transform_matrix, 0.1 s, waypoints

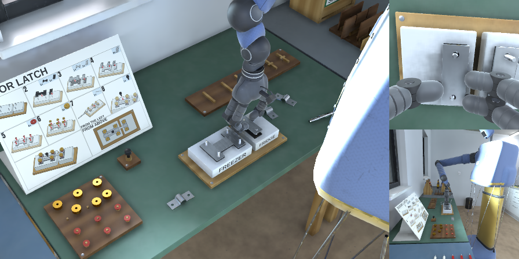R 465 -240 67, 0 0 -100, 34 94 0, 22, tips 0 -24 159, 15 21 161, -15 21 161. Base. Camera 48 766 1111, 36 -61 -71, -86 -52 1
matrix: -0.940 0.342 0.003 0.465 0.342 0.940 0.002 -0.240 -0.002 0.003 -1.000 0.067; gripper: 0.022; thumb: 0.000 -0.024 0.159; index: 0.015 0.021 0.161; middle: -0.015 0.021 0.161
base: 0.000 0.000 0.000

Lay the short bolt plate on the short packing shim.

matrix: -0.939 0.345 0.004 0.465 0.345 0.939 0.000 -0.240 -0.003 0.001 -1.000 0.057; gripper: 0.007; thumb: 0.000 -0.016 0.154; index: 0.015 0.015 0.158; middle: -0.015 0.014 0.157
